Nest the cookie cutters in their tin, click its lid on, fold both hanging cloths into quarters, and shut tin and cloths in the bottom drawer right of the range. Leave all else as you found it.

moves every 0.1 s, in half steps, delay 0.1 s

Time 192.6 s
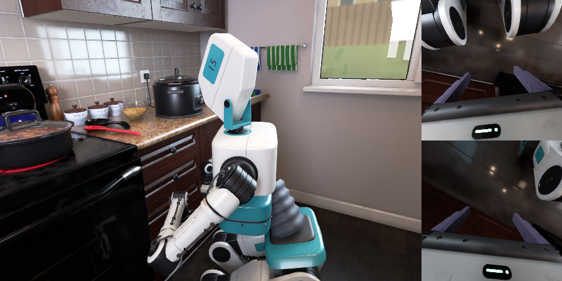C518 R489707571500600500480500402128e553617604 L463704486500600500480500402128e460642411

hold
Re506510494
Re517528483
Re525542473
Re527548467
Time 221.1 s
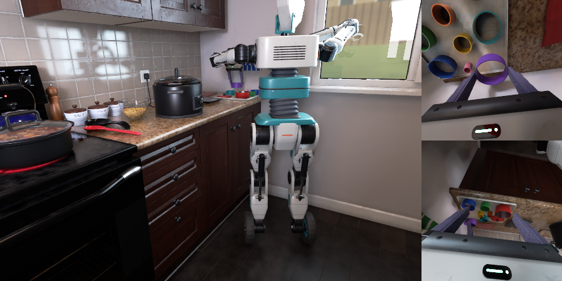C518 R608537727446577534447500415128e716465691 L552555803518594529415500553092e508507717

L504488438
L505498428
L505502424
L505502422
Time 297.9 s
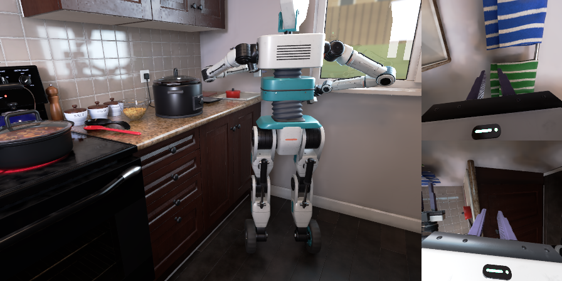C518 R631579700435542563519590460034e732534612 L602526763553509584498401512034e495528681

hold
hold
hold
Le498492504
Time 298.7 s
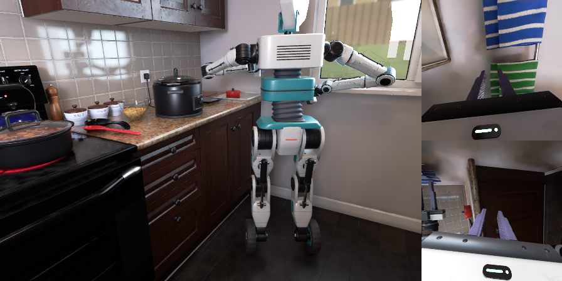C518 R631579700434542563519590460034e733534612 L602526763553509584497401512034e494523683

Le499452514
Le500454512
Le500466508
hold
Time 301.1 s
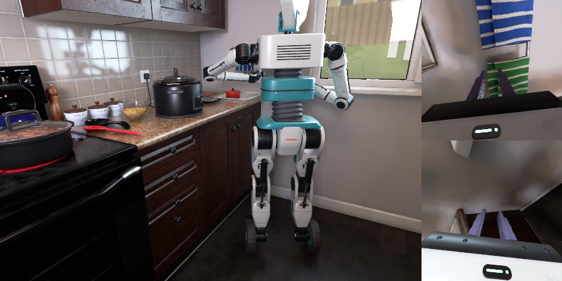C518 R637583731501562579507578438034e693570636 L603527764552483584487402488034e497527683

R506452512532512493500 L500502500508498496500
R506450510530514493500 L502502500508498494500
R506452510530514493500 L502502500508500496500
R506452512530512493500 L500502500508500496500
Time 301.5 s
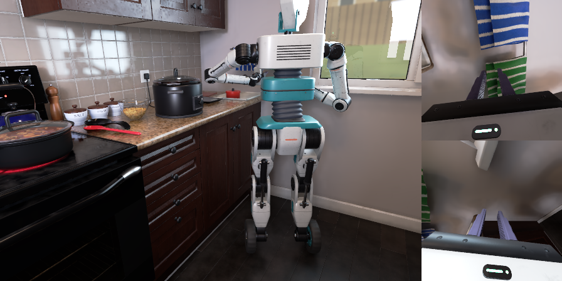C518 R638572733512542590507590458034e689572634 L603527763551476583483403482034e499530683

R506452510530512493500 L502500500508500496500
R506450510532514493500 L502500500508500496500
R506450510530514493500 L500502500508500496500
R506450508530512493500 L500502500508500496500
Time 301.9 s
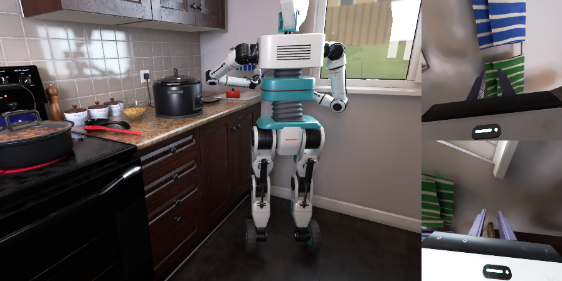C518 R640560736524516596509598482034e684573634 L603527763550468581481405475034e501533683

R506450506530512493500 L502502500508500496500
R506452506530512493500 L502502498508500496500
R504452506530512493500 L502502498508498496500
R504450506530514493500 L502502500508498496500
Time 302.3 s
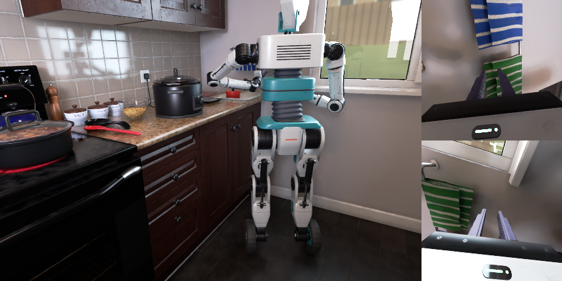C518 R641549737533492594514599504034e681573637 L604528763549462579478408469034e503536683

R504450506530514493500 L500502500510500496500
R504450506530512493500 L500502500508500496500
R504452504530512493500 L502502498508500496500
R504454502530512495500 L502502498508500496500
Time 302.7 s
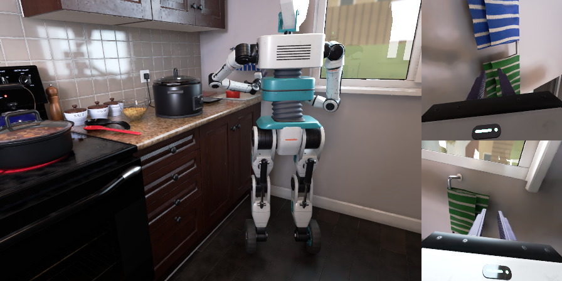C518 R642538739541468585520595525034e677573643 L604528763547455576475411462034e506538683

R504458502528510495500 L500502500508500496500
R502462502522510495500 L500500498506500496500
R502472502516508497500 L502500498504500498500
R502482500512504496500 L500500500
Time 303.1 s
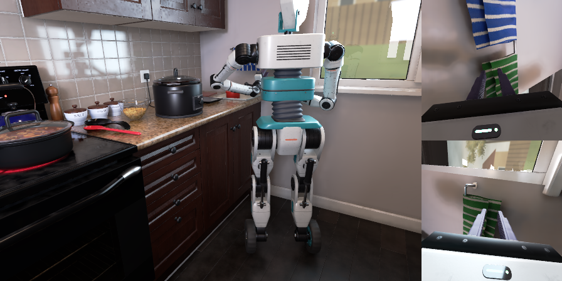C518 R642530739546452575526588540034e674572649 L604528763546450574473413458034e508540683

R502490500506502498500 L500500500502500500500
R500498500
hold
hold
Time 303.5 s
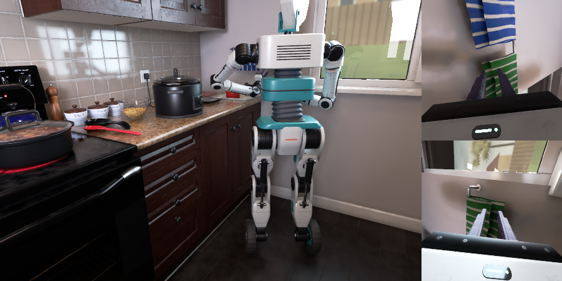C518 R642528739546450573527586542034e674571649 L604528763546450573473414457034e508540683

R504502504 L502500504
R508502506 L506500508
R512502510 L510498512
R516502513 L509496516
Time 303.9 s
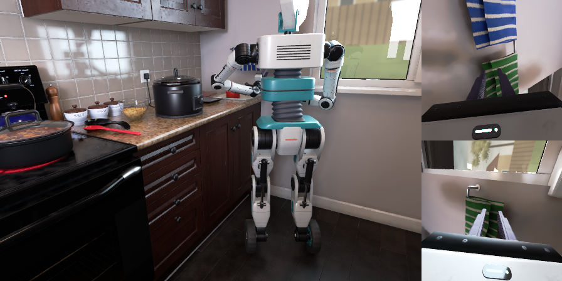C518 R644529740546450573527587542034e675571650 L605528764546450573473414457034e509540684

R517502515 L509496518
R515502517e514494511 L511498518
R515502519 L513498519
R515502519 L513500519
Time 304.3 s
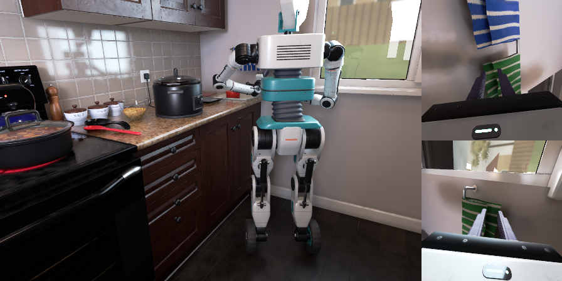C518 R648529744546450573527586542034e677570652 L608528769546450573473414457034e513540686

R513500519 L511500518
R513500521 L511500518
R513500521 L511500518e518492513
R511500520 L511500520
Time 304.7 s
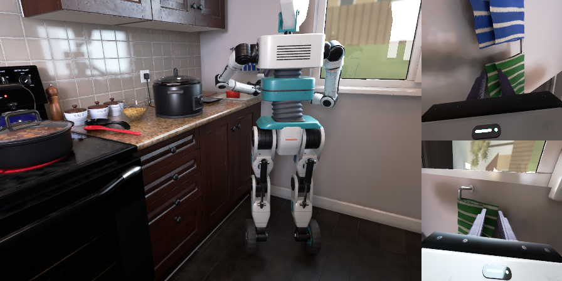C518 R651529748546450573527586542034e679569653 L611528773546450573473414457034e517539689

R511500520 L511500520
R513500521 L513500519
R511496518 L509496516
R507492514 L508492512
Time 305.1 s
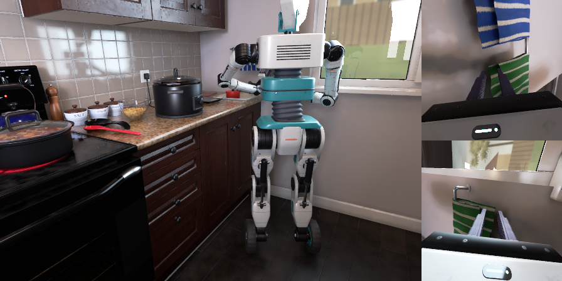C518 R653529753546450573527587542034e679568655 L613527777546450573473414457034e521538691

R504488506 L504488506
R502486502 L502486502
R500486500 L500488500
R500490500 L500492500
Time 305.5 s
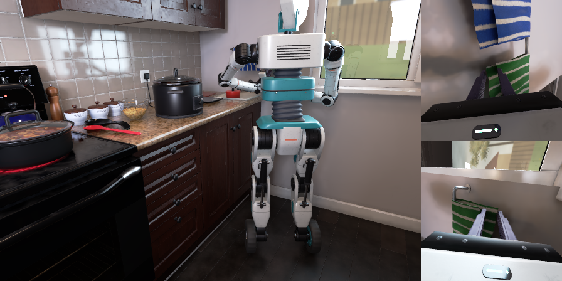C518 R654526754546450573527587542034e680567656 L614524778546450573473413458034e521537691

hold
L500498500
hold
hold
